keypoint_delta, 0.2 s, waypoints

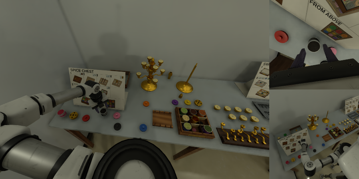R -229 617 370, 1 100 0, 79 0 61, 56. Base. Head 0 48. Camera 696, 0 74 67, 100 0 0

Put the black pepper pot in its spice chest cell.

R500525499500500501500500501 B500500500 E501501
